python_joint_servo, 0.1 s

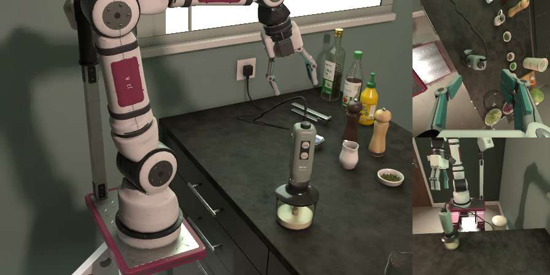R joints -11 -16 -14 112 -6 64 109, 594 -49 427, 35 -5 -93, 87 -34 35, 78. Torso joints 468. Camera -155 -1077 960, 39 78 -48, 90 -44 2
arm.servo_j([-0.190, -0.287, -0.238, 1.947, -0.109, 1.110, 1.908])
arm.gripper.move(0.078)
torso.move(0.468)

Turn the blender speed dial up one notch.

finish()
